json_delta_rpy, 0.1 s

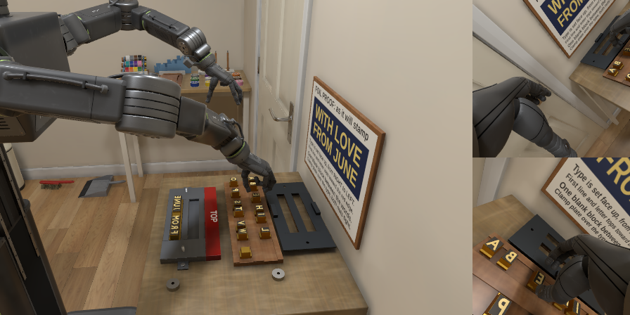R 598 -15 56, 0 0 -100, 100 -2 0, 32, tips 13 17 104, 20 61 105, 6 61 105, -8 34 56, -18 33 50. L 529 264 213, 0 0 -100, -97 26 0, 81, tips 13 10 103, 18 -89 104, 3 -90 105, -11 -90 102, -24 -88 86. Base. Camera 462 -766 555, 9 88 -47, 99 -11 0

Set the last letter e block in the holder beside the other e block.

{"right": {"position": {"x": 0.1, "y": 0.2, "z": -4.3}, "rotation": {"roll": 0.0, "pitch": 0.0, "yaw": 0.3}, "grip": 0.38, "thumb": {"thumb_x": 0.0, "thumb_y": 2.5, "thumb_z": 0.0}, "index": {"index_x": 0.0, "index_y": -2.2, "index_z": 0.0}, "middle": {"middle_x": 0.0, "middle_y": -2.0, "middle_z": 0.0}}}
